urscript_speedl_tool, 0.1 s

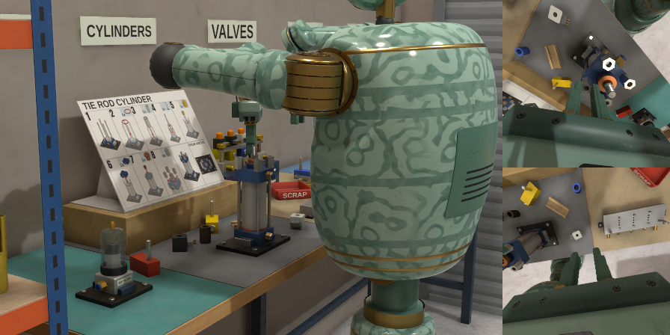R 122 225 1778, 0 100 -1, 50 0 87, 25. L 0 278 1617, 0 100 0, -9 0 -100, 17. Base. Camera 506, 0 20 98, 100 0 0

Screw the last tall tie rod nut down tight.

speedl(in_tool([0.000, 0.000, 0.000, 0.00, 0.00, 0.00]), a=5) # right
rq_move(197) # right
speedl(in_tool([-0.002, -0.002, 0.013, 0.00, -0.01, 1.98]), a=5) # left
rq_move(239) # left
set_base([0.000, 0.000, 0.00])
